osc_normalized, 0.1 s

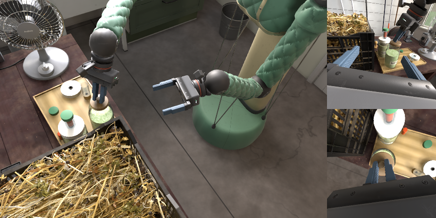R 947 158 990, 29 24 -93, 63 -78 0, 17. L 759 270 1021, 98 -14 -13, -16 -98 -14, 110. Base. Camera 1039 751 1771, -30 -48 -82, -89 44 6

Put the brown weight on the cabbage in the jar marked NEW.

[0.009, 0.008, -0.038, 0.000, 0.000, 0.000, 0.83, 0.000, 0.000, 0.000, 0.000, 0.000, 0.000, -1.00, 0.000, 0.000, 0.000]
